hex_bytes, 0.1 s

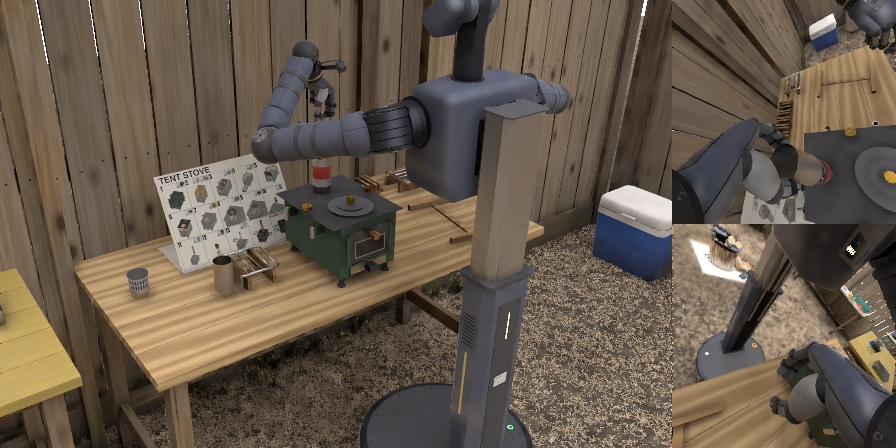R 346 811 2004, 1 100 -1, -27 -1 -96, 32, tips 15 23 124, 24 70 125, 6 70 125, -10 40 66, -22 39 59. L -35 681 1990, -5 99 -11, -41 -12 -90, 48, tips 15 -15 124, 23 -78 125, 6 -79 125, -10 -43 56, -22 -42 51. Base. Camera 1836, 0 46 89, 100 -1 0

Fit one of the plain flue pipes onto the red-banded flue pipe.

800800800800800800AAD8008008008008008008008008008008008008008008007F97FA8258187E1819A76800800800800800800800800800800800800800800800800800800
